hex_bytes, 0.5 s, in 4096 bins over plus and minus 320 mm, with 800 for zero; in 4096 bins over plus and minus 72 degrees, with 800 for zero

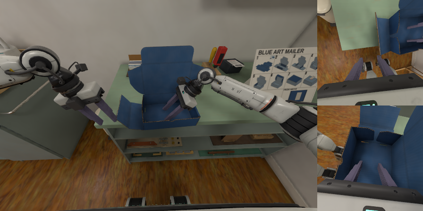R 41 434 349, -56 82 -6, -10 0 99, 60. L -215 363 257, 25 97 2, 96 -25 9, 55. Base. Head -2 47. Camera 454, 0 73 68, 100 0 0

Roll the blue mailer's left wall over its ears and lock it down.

80080080080080080088380FA2578F80A8037FA90D800800800800800
